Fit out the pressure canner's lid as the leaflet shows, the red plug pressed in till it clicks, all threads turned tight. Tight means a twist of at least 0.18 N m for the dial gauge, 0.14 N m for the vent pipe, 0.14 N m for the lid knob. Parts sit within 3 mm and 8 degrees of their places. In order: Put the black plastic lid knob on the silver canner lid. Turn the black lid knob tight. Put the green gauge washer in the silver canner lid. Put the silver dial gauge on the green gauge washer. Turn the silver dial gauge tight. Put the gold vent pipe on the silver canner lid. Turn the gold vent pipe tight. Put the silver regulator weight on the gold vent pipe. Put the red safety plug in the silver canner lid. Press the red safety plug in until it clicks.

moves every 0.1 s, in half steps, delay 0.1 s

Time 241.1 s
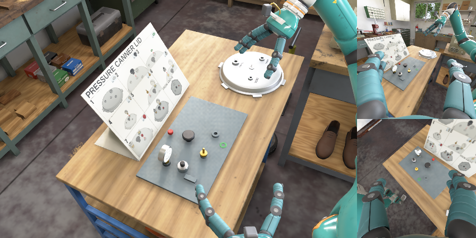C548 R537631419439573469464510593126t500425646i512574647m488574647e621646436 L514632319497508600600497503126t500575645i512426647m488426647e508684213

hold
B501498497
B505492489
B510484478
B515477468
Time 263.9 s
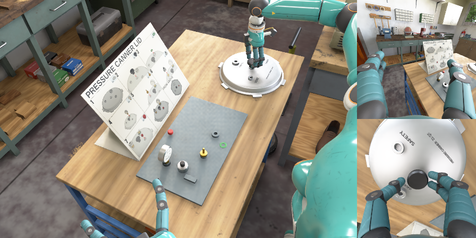C548 R555696501500600500538500408047t500467646i512531647m488532646e620632465 L460632313443508582582497557126t500575645i512426647m488426647e510689227

R500502500500384500500e499498502
R500500500500382500500
R498500499498382501500
R499502498498382499500
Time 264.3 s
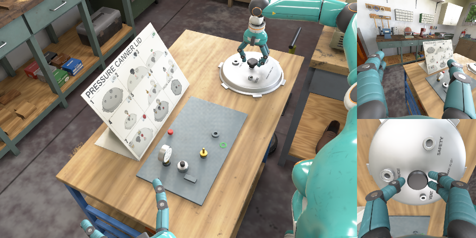C548 R555696501500600500596500471047t500467646i512531647m488532646e620632465 L460632313443508582582497557126t500575645i512426647m488426647e510689227

R500500500500384500500
R500498500500384500500
R502498499498382501500
R501500498498382501500e502494499
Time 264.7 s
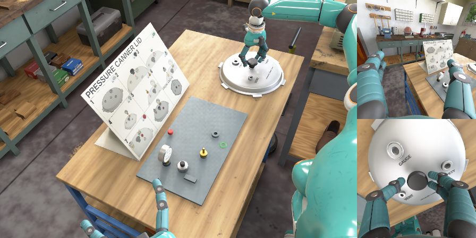C548 R555696501500600500583500556047t500467646i512531647m488532646e620633465 L460632313443508582582497557126t500575645i512426647m488426647e510689227

R502500499500384500500
R500500500500384500500
R500502500498392499500
R502500499499432498500
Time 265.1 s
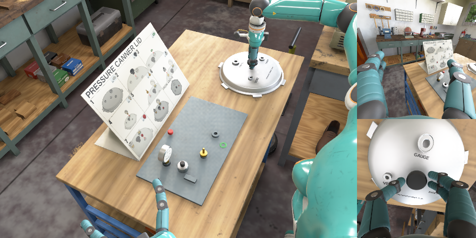C548 R555696501500600500519500598047t500467646i512531647m488532646e621632465 L460632313443508582582497557126t500575645i512426647m488426647e511689227

R502500499500476500500
hold
hold
R498500501t500505500i500496500m500496501
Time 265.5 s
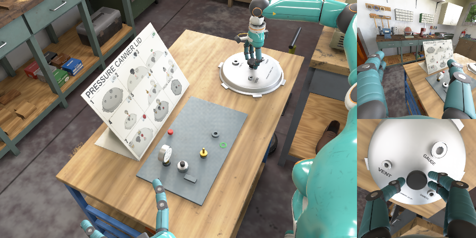C548 R555696501500600500478500598047t500467646i512531647m488532646e621633465 L460632313443508582582497557126t500575645i512426647m488426647e511689227

R498498501t500506500i500495500
R500498500500502500500i500495500m500495500
R500500500500510500500t500501500i500495500m500494500
R498500501500546500500i500495500m500494499
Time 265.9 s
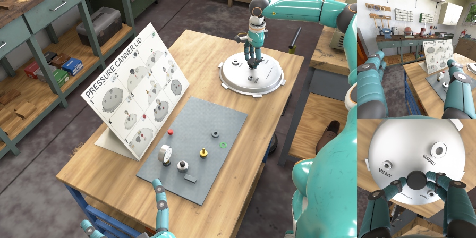C548 R555696501500600500480500598039t500471646i512527647m488528647e621633465 L460632313443508582582497557126t500575645i512426647m488426647e511689227

R498500501502584499500t500503499i500499500m500499500
R500500500502602499500t500509498i500497499m500497499
R499500498500608500500t500514496i500494498m500493498
R500500500501608502500t500515495i500491497m500489497
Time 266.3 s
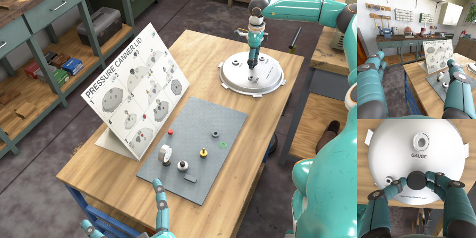C548 R555696501500600500541500591037t500472646i512526647m488527647e620633465 L460632313443508582582497557126t500575645i512426647m488426647e511689227

R498500501502608501500i500490497
R498500501502610499500i500489497m500488497
R500500500500610500500t500513496e498494501
R500500500500608500500
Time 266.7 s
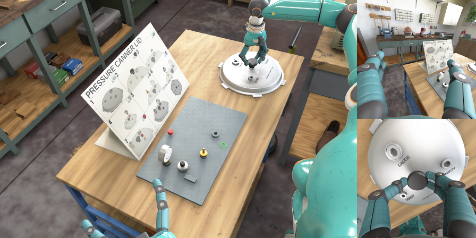C548 R555696501500600500595500531036t500474645i512526646m488527647e620633465 L460632313443508582582497557126t500575645i512426647m488426647e511689227

R498498501502608499500
R498498501502608501500
R498500501502608501500
R498500499501610502500
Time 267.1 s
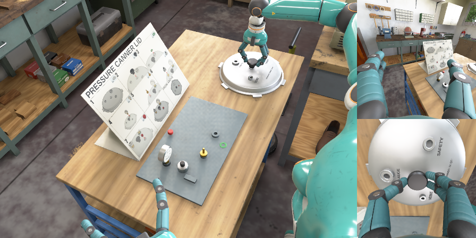C548 R555696501500600500587500452036t500474645i512526646m488527647e620632465 L461632313443508582582497557126t500575645i512426647m488426647e510689227

R498500499501610502500
R498500499501608502500
R498500499502608499500
R496500499502608499500
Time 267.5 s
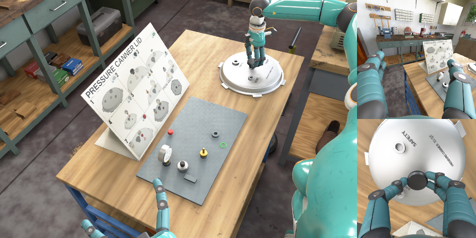C548 R556696501500600500523500403036t500474645i512526646m488527647e620632465 L461632313443508582582497557126t500575645i512426647m488426647e510689227

R496500501502608501500
R496500501502608501500
R496500501502608501500e498492499 Le498500501
R496500501502610501500
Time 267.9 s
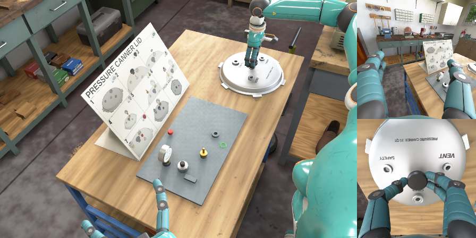C548 R556696501500600500445500417036t500474645i512526646m488527647e620632465 L461632313443508582582497557126t500575645i512426647m488426647e510689227

R496498501502610501500
R497500503502610501500
R497500503502602499500
R497498503502564499500
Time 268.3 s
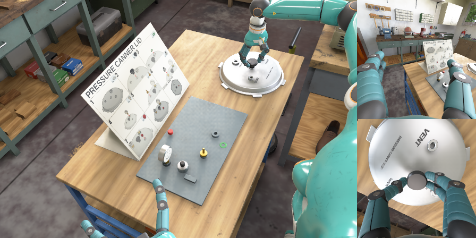C548 R556696501500600500401500484036t500473645i512525646m488526646e621631464 L461632313443508582582497557126t500575645i512426647m488426647e510689227

hold
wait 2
R500500500500500500500
hold
hold
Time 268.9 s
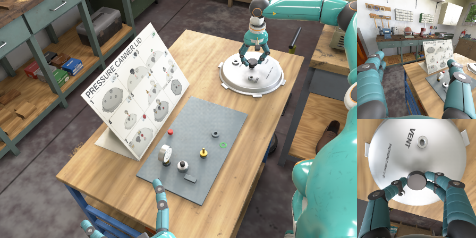C548 R555696500500600500400500502036t500473645i512525646m488526646e621631465 L460632313443508582582497557126t500575645i512426647m488426647e510689227

hold
R499500502t500509498i500495499m500494499
R499500504500498500500t500501500i500499500m500499500
R499498504500494500500t500499500i500501500m500501500
R499500504500482500500t500498500i500503500m500503500
R499500504500442500500t500497500i500504500m500504500
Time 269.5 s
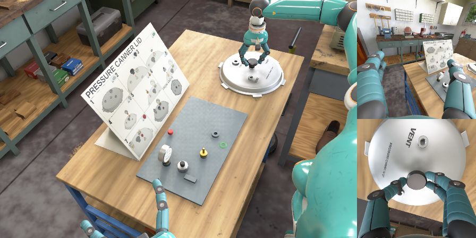C548 R555696501500600500400500500038t500471646i512526646m488527647e620631465 L460632312443508582582497557126t500575645i512426647m488426647e510689227

R499500502500404500500t500497500i500504500m500505500
R500500500500386500500t500497500
R500502500498384499500i500502500
R500500500498382499500i500502500
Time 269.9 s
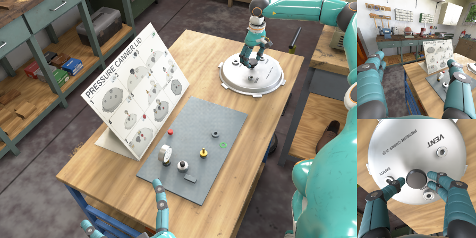C548 R555696501500600500425500433046t500467646i512530646m488531647e620631465 L460632313443508582582497557126t500575645i512426647m488426647e510689227

R500500500500382500500
R500500500500382500500
R498500501498384501500
R498502501498384499500
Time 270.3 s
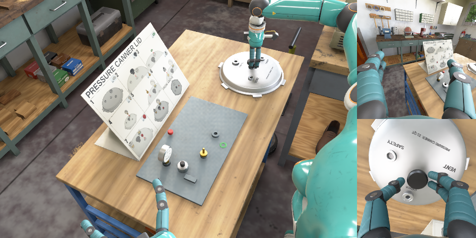C548 R555696501500600500505500400048t500467646i512531646m488532647e620632465 L460632313443508582582497557126t500575645i512426647m488426647e510689227

R498500501500382500500
R499500498500382500500
R499498498500384500500e501494502
R499500498498384501500
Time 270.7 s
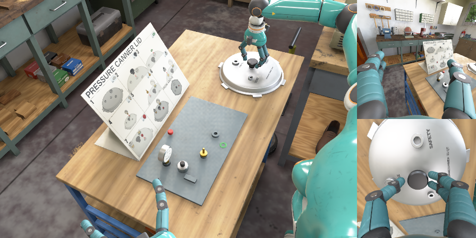C548 R555696501500600500581500441048t500467646i512532646m488532647e620633465 L460632313443508582582497557126t500575645i512426647m488426647e510689227

R500500500498382501500
R500502500499382498500
R499500498499382498500
R499498498498382501500
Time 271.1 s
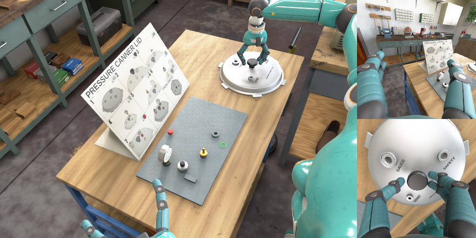C548 R555696501500600500597500526048t500467646i512532646m488532647e620633465 L460632313443508582582497557126t500575645i512426647m488426647e510689227

R502500499498384501500
R502500499498384501500
R500500500498382501500
R500500500500382500500
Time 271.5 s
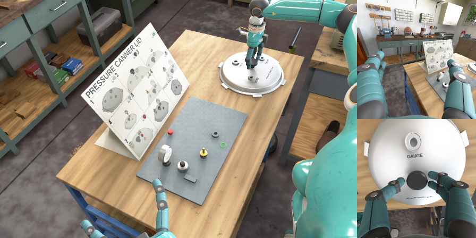C548 R555696501500600500541500591048t500467646i512532646m488532647e620633465 L460632313443508582582497557126t500575645i512426647m488426647e510689227

R502500499500390500500
R502500499500432500500
R500500500499476498500
hold
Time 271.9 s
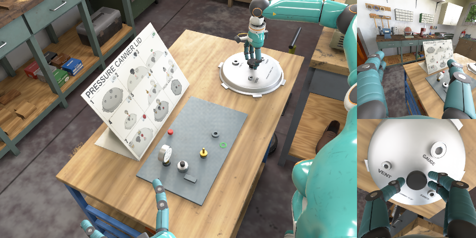C548 R555696501500600500479500598048t500467646i512532646m488532647e621633465 L460632313443508582582497557126t500575645i512426647m488426647e510689227

hold
Rt500505500i500496500m500496500
R502500499501502502500t500506500i500495500m500495500
Rm500495500
R501500502500510500500i500495500m500495500
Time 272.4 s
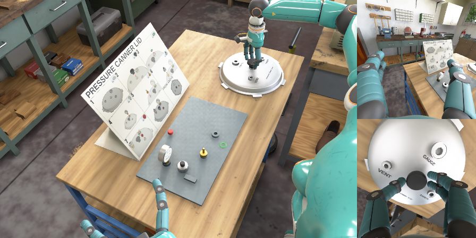C548 R555696501500600500479500598042t500470646i512529646m488529647e621634465 L460632313443508582582497557126t500575645i512426647m488426647e510689227

R499500502500546500500t500500499i500495500m500495500e496494501
R498500501500584500500m500500499
R500500500500604500500t500506498i500499499m500498499
R499502498500608500500t500511498i500496499m500494499
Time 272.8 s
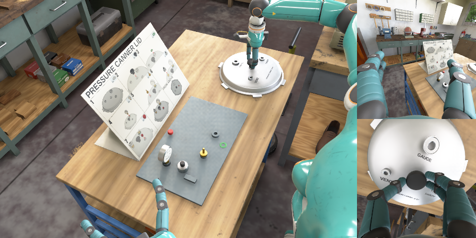C548 R555696501500600500513500599039t500470646i512525647m488527647e620633465 L460632313443508582582497557126t500575645i512426647m488426647e510689227

R499500498502608499500t500515497i500492498m500489498
R500500500502608499500i500491497m500488497
R500500500500608500500i500489497
R500500500500610500500m500487496
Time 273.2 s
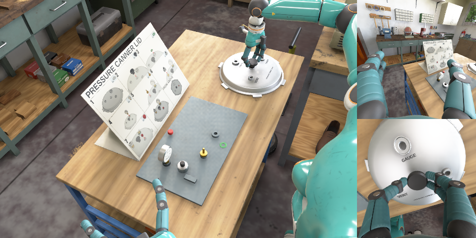C548 R555696501500600500581500559036t500474645i512526646m488527647e620633465 L460632313443508582582497557126t500575645i512426647m488426647e510689227

R500500500502608499500m500488497
R500500500502608499500
R498500499502610501500
R498500499502610501500
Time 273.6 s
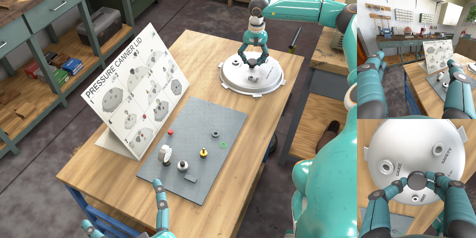C548 R555696501500600500598500480036t500473645i512525646m488527647e620633465 L461632313443508582582497557126t500575645i512426647m488426647e510689227

R498500499500608500500
R498500499500608500500e498494501
R496500499501608502500
R496500501502608501500
